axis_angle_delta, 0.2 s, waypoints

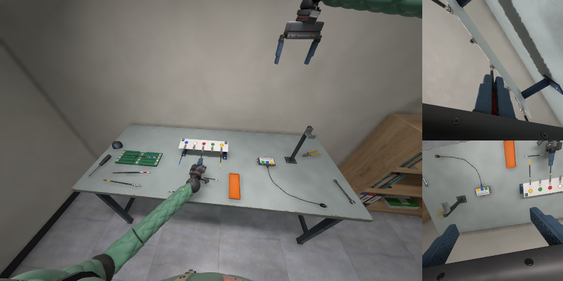R 800 -298 741, 0 0 -100, 0 100 0, 110. L 789 103 118, 99 -12 -6, 5 74 -67, 5. Camera 147 1 881, 74 3 -67, 4 -100 0

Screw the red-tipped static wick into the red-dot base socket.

right position: 0.0 -0.1 0.0
left position: 0.0 0.1 0.0; rotation: 1.00 -0.04 0.00 5.6; gripper: 0.0
